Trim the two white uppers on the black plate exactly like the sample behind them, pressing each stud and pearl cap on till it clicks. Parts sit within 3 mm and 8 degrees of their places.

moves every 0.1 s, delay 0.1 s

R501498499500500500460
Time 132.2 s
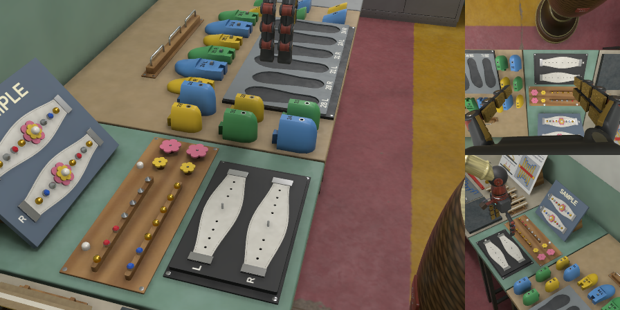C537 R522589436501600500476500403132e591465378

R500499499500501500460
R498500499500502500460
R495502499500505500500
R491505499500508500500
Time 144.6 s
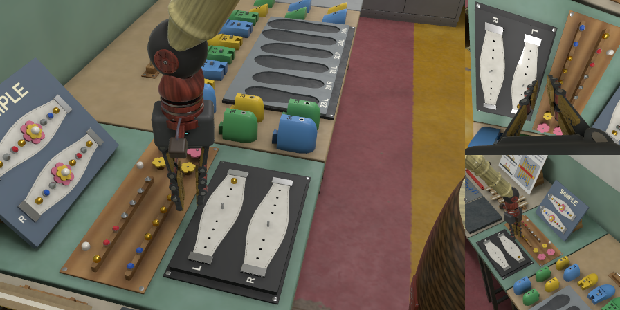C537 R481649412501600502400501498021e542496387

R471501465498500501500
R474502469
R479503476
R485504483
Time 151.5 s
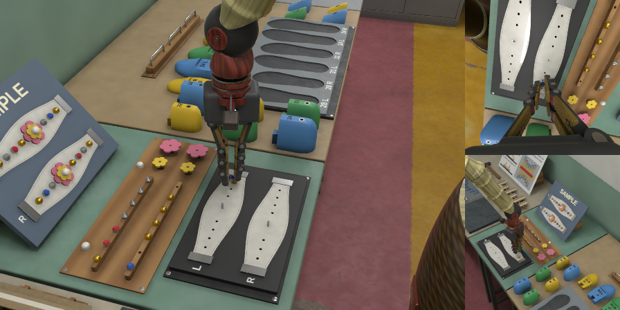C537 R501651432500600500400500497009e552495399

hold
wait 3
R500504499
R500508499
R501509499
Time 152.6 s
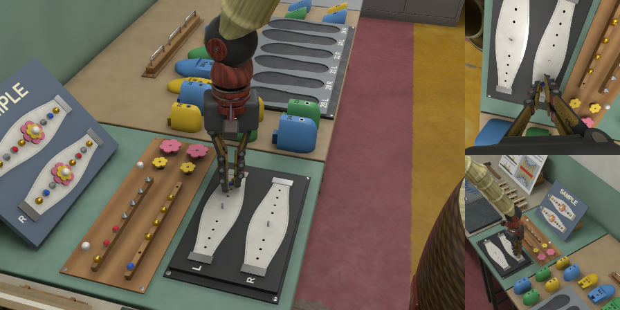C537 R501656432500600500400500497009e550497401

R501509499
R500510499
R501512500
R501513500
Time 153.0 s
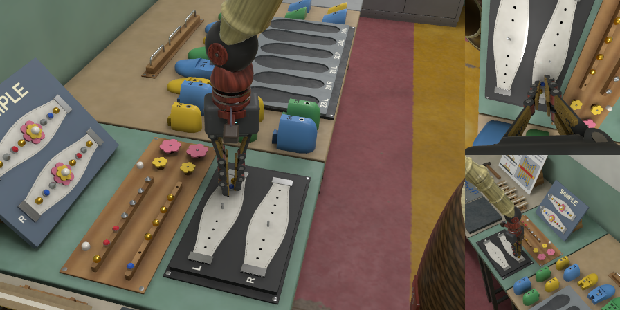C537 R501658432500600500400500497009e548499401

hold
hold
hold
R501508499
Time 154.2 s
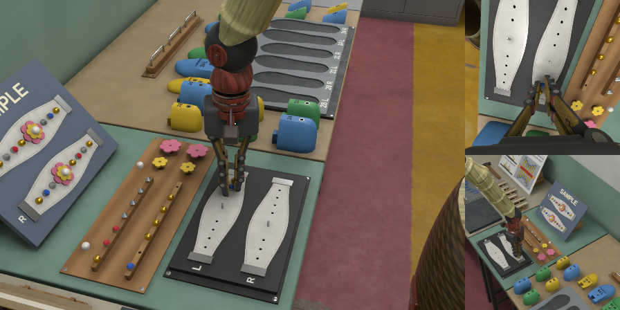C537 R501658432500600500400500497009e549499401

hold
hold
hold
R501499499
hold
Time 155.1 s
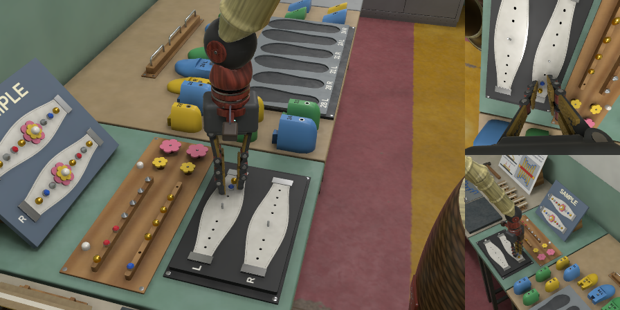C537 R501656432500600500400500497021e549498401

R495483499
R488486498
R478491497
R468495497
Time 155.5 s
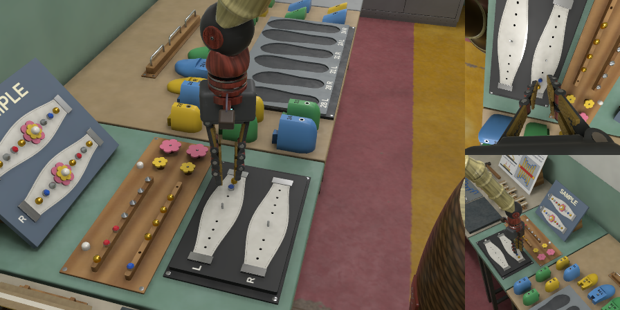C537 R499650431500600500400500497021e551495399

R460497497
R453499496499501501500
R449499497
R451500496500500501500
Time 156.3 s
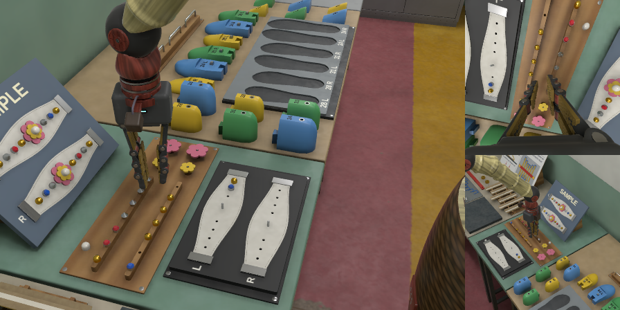C537 R462651429501600499400501498021e532510397

R493501499
R498499500
hold
R501499500
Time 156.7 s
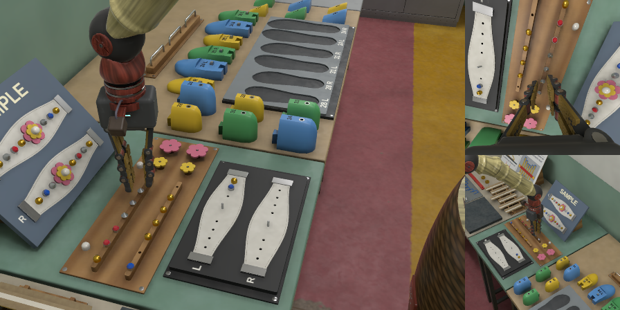C537 R459652429500600499400500498021e531511397

hold
hold
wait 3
R502503500
R502507500
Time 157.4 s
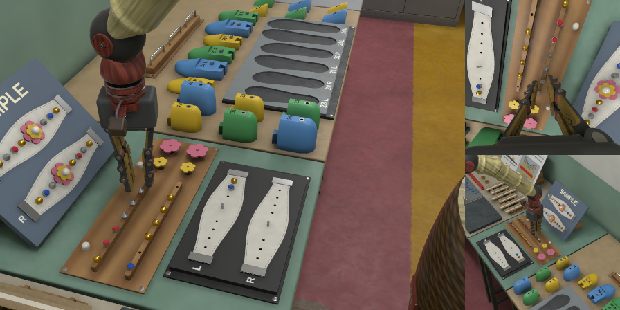C537 R459653429500600499400500498021e530511397

R502509500
R501508500
R501506500
R501502500
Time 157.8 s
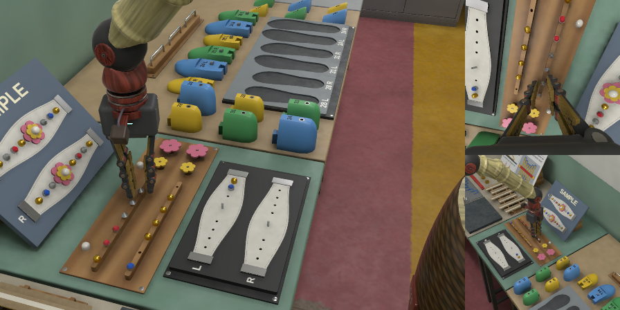C537 R459657429500600499400500498021e529513398

R501499500
R501498500500500500479
hold
hold
hold
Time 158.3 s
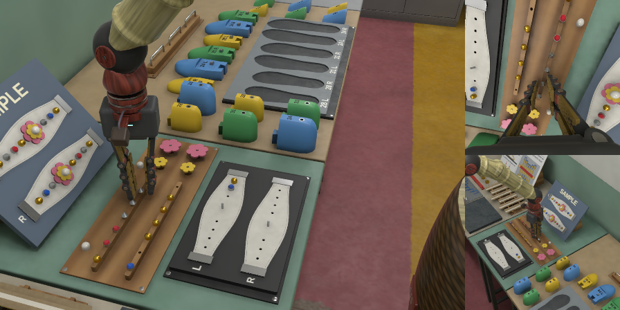C537 R459657429500600499400500498021e529514398

hold
hold
hold
hold
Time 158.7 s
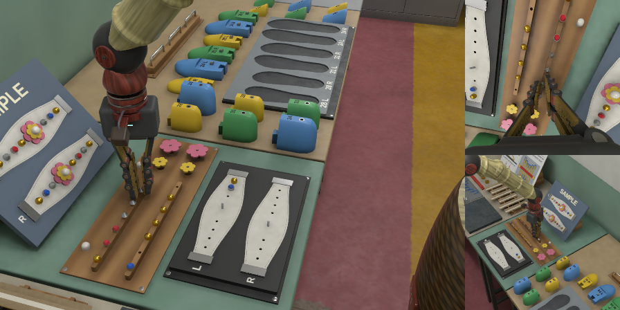C537 R459657429500600499400500498010e529514398

hold
hold
hold
hold
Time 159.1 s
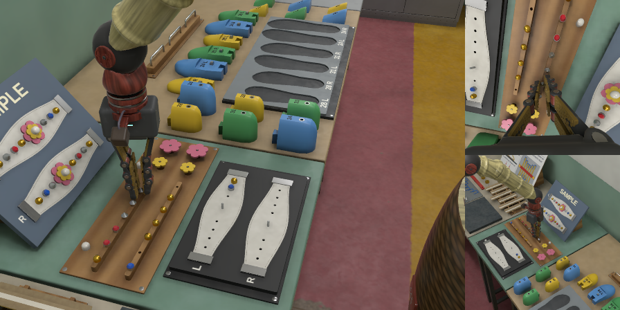C537 R459657429500600499400500498009e529514398

R501495500
R501490500
R503485499
R507482499
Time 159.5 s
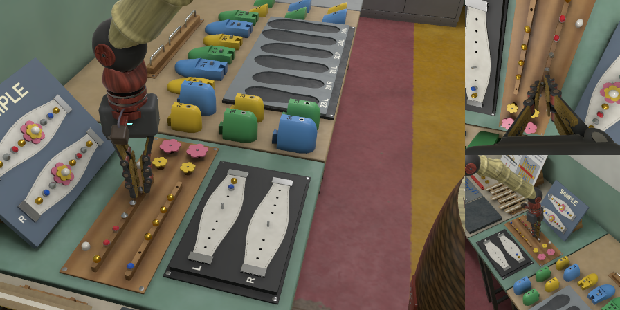C537 R459656429500600499400500498009e530513398

R514484499
R521488499
R530494498
R537496498
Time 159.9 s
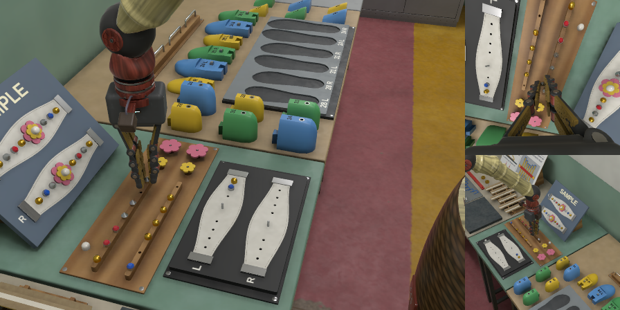C537 R464650429500600499400500498009e534507397

R544498497
R548499497
R548500497
R545501497
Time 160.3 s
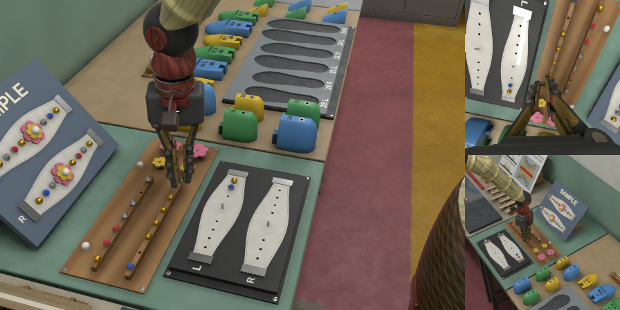C537 R484650428499600499400499497009e545498396

R537502498
R530503498501500499500
R520502499
R513501499
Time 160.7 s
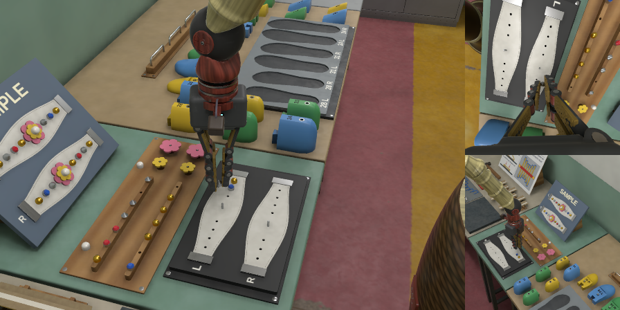C537 R497651427500600500400500498009e550495396

R506500499
hold
hold
hold
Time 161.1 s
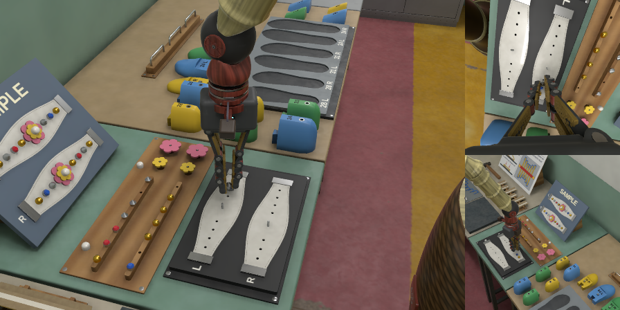C537 R500652427500600500400500497009e551494397

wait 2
R501503499
R500507499
R500508499
R500505500
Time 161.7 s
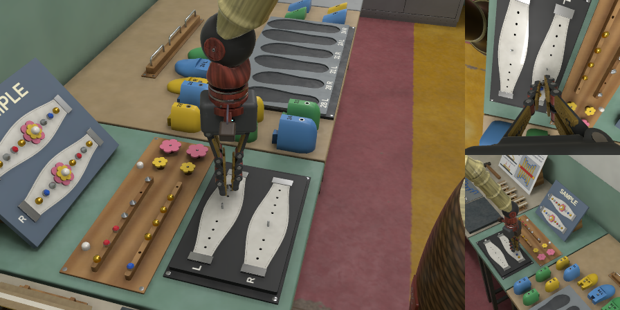C537 R500654427500600500400500497009e550496397

R501505499
R501505499
R501506499
R501508500
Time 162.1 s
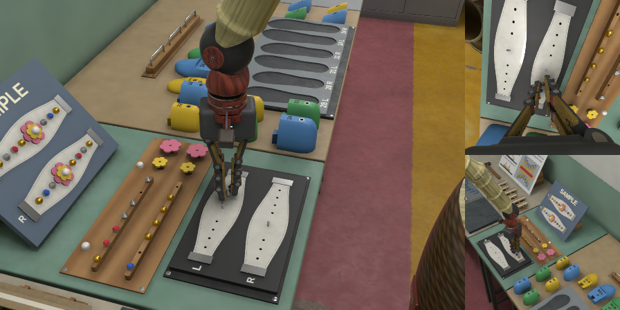C537 R500656427500600500400500497009e548497398

R501510500
R501512499
R501513499
hold
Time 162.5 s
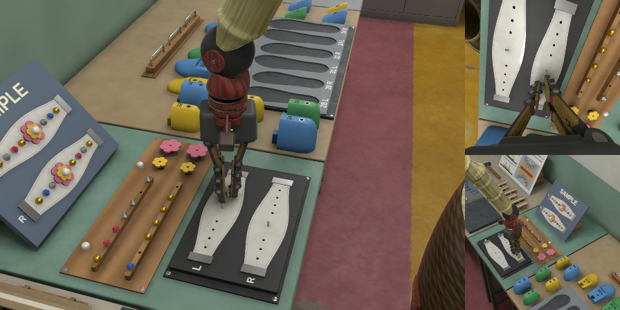C537 R500658427500600500400500498009e547499398

hold
R501508499
R501504499
R501501499
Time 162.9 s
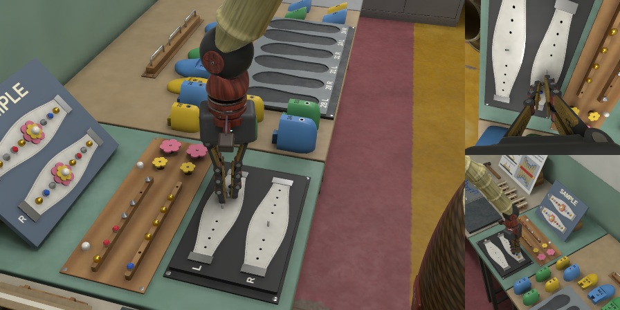C537 R500658427501600500400501498009e547499398

R501498499
R501496499
R501495499
hold
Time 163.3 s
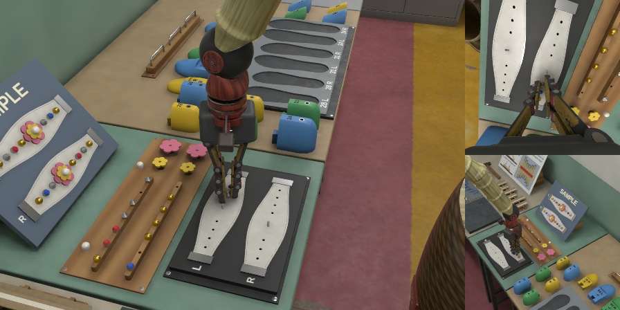C537 R500658427501600500400501498009e548498398

hold
R501495499500500501512
hold
hold
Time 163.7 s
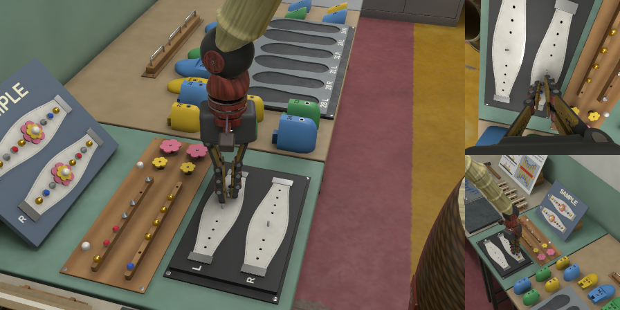C537 R500658427500600500400500498009e548498398

hold
hold
hold
R500497500
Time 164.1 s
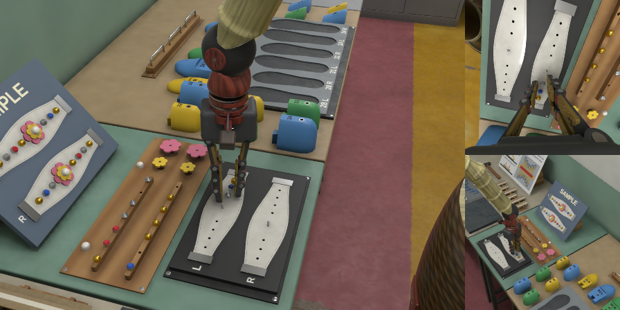C537 R500657426500600500400500498021e549498398

R501493500
R501488499
R500485499
R495484498
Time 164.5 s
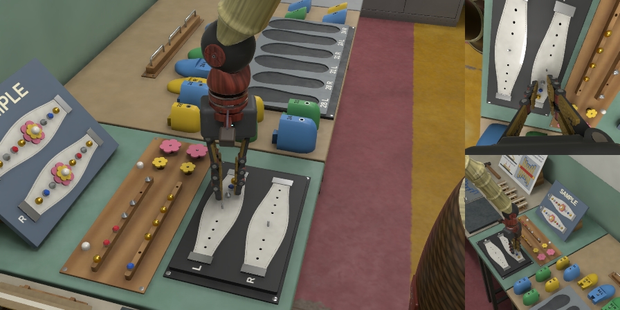C537 R500655427500600500400500498021e550496397

R489486495
R479490492
R471495489
R464499487
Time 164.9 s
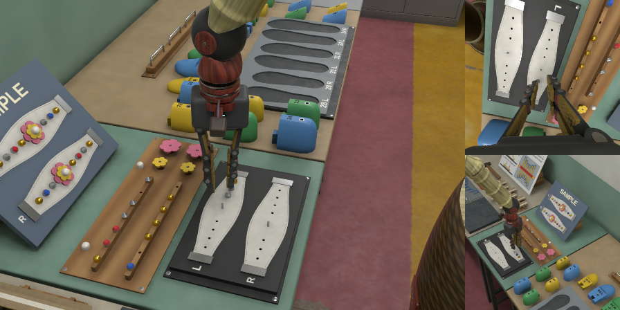C537 R493649424500600500400500497021e548495394

R460501485
R461502485
R467504487
R476504492499500501500
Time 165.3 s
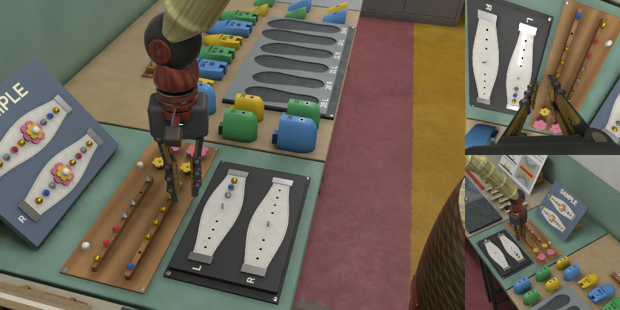C537 R479650419500600500400500498021e541499392

R486503495
R493501497
hold
hold
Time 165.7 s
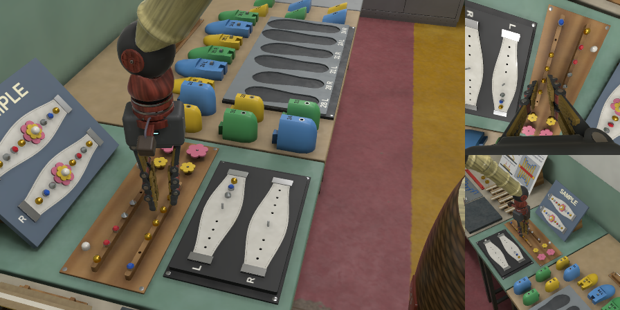C537 R471652417500600500400500498021e536503391

hold
hold
hold
R501499501
hold
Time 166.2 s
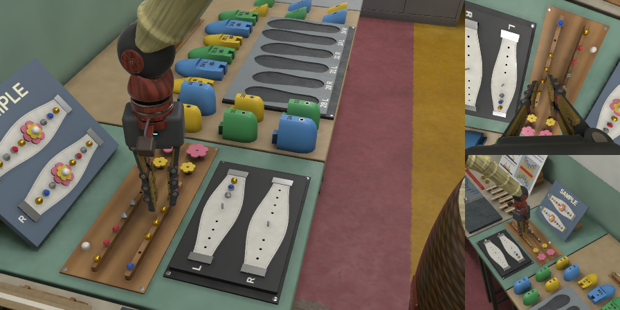C537 R471652417500600500400500498021e536503391

R501498501
hold
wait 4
R501503500
R501507500
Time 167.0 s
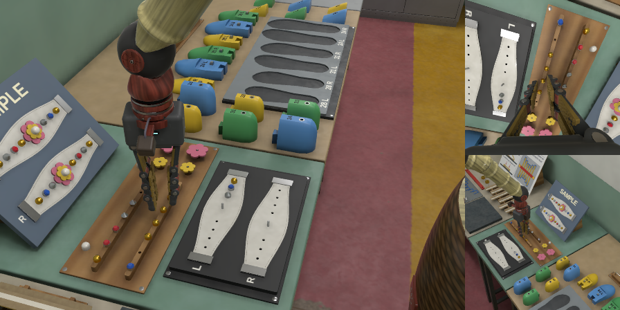C537 R471653417500600500400500498021e536504391

R501510500
R500508500
R501505500
R502502499
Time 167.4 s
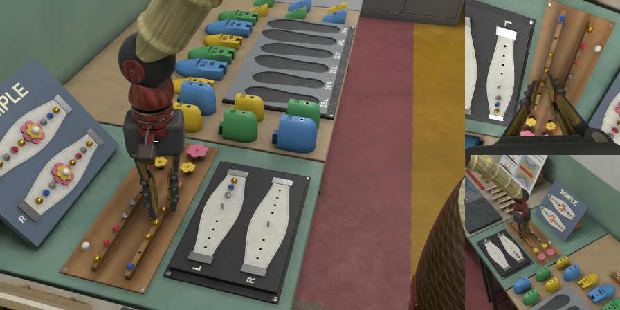C537 R471657417500600499400500498021e535506391

R502500499
hold
R501499500500500500479
hold
hold
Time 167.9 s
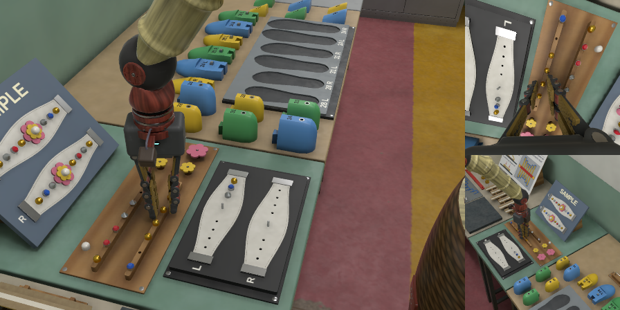C537 R471657417500600500400500498021e534506392

hold
hold
hold
hold
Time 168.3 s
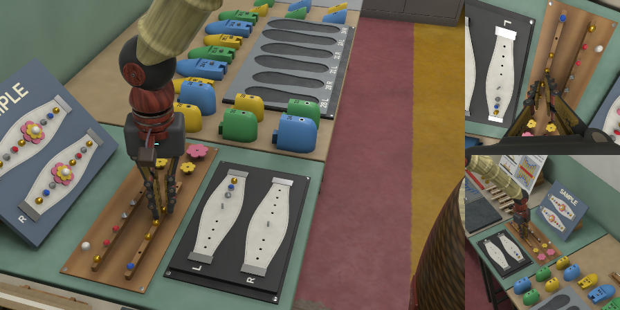C537 R471657417500600500400500498009e534506392

hold
hold
hold
R501495500
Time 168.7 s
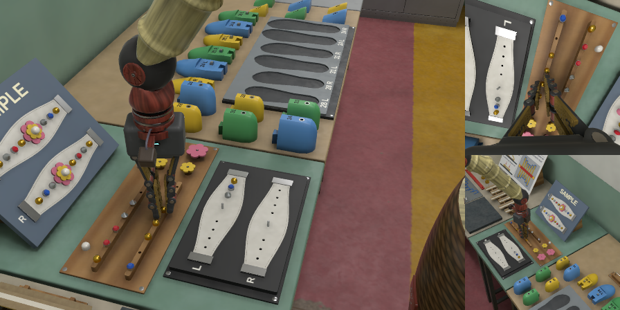C537 R471657417500600500400500498008e534506392

R501490500
R503485500
R505482499
R510483498
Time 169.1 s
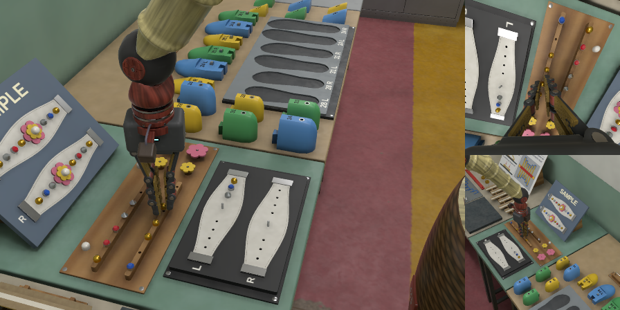C537 R471655417500600500400500498008e536504391

R516487496
R524493494
R530497493
R534500492
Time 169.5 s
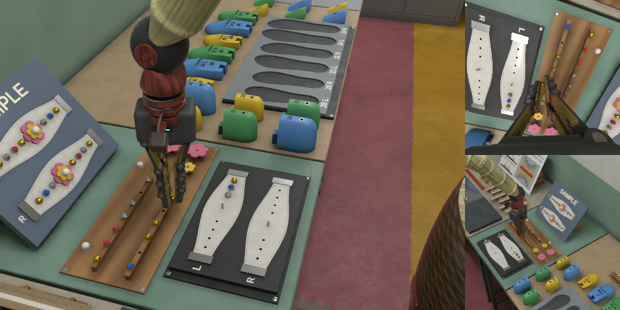C537 R477649415499600500400499498008e541499389

R534501492
R530503493
R523503494
R516503496500500499500
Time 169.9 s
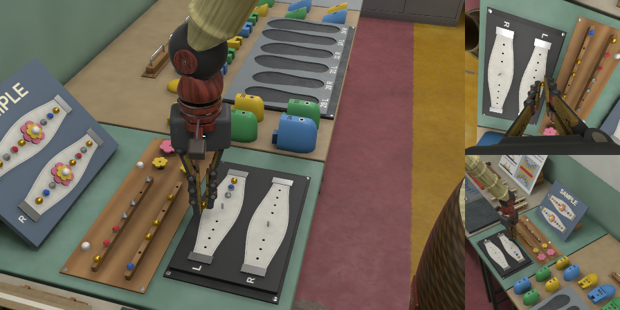C537 R492651411499600500400499498008e547494388

R509502498
R506501499
hold
hold
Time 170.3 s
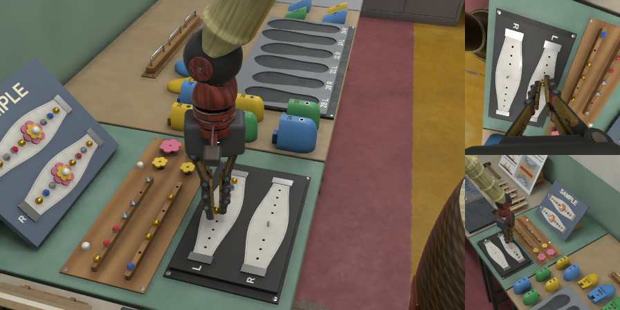C537 R495652410500600500400500498008e548494388

hold
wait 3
R500502500
R500506500
R501508500
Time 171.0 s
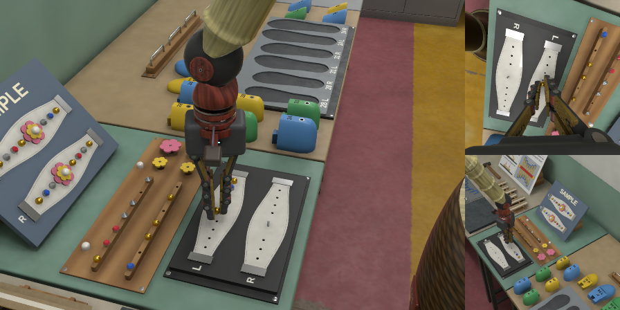C537 R495652411500600500400500498008e548494388

R501506500
R501504500
R501504500
R501507500
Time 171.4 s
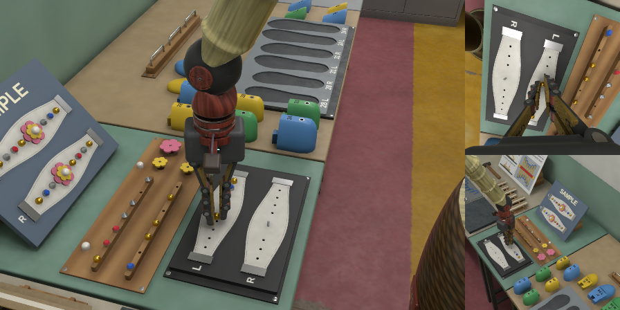C537 R495656410500600500400500498008e546496389

R501509500
R501510500
R501511500
R500512500
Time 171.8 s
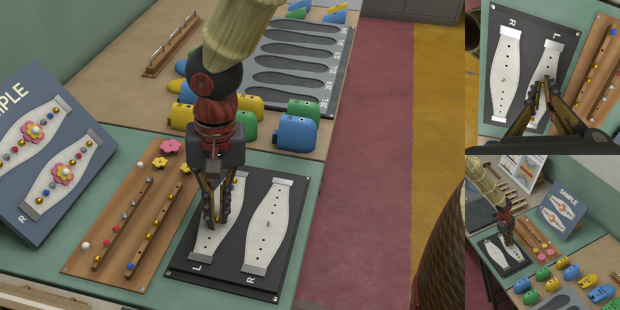C537 R495658410500600500400500498008e544498389

hold
hold
R501508500
R501504500
